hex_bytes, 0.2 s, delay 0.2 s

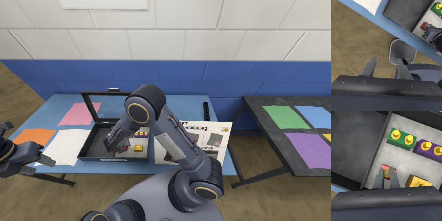R -274 679 294, -17 92 34, 90 0 43, 12. L -434 421 105, 0 100 0, 91 0 42, 50. Base. Head -24 49. Camera 751, 0 75 66, 100 0 0

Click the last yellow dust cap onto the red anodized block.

7F3802820800800800FFF7FA8027FE8008008008C8800800800800800
